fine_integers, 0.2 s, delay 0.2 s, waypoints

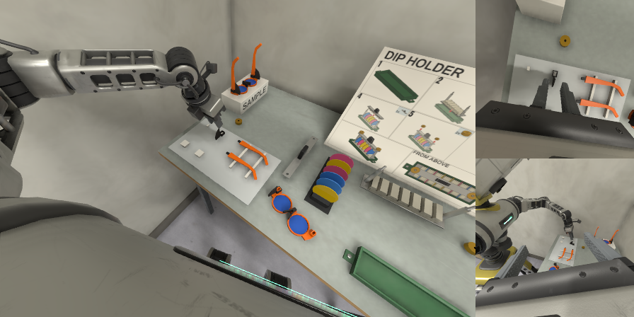R 323 -229 407, 0 98 -21, 97 5 23, 110. L 477 229 85, 32 -11 -94, -32 -95 0, 24. Base. Head 19 54. Camera 109 24 462, 55 19 -81, 33 -94 0
32349,-22899,40732,-12224,-15511,-12555,11000,47730,22867,8506,29991,-4979,5184,2376,0,0,0,3341,9498

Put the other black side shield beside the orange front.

32393,-22943,40737,-12224,-15514,-12557,11000,47766,22869,8194,29988,-4919,5246,2376,-3,0,1,3334,9483
